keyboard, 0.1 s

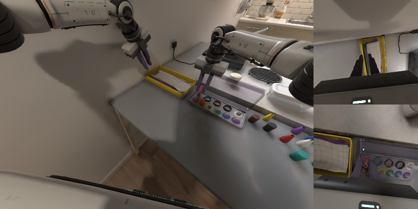R 245 376 449, 1 100 1, 76 0 -65, 25. L -50 283 548, 26 90 35, 59 -43 68, 20. Base. Head 10 48. Camera 424, 0 74 67, 100 0 0

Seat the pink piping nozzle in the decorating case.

R> f3 x3
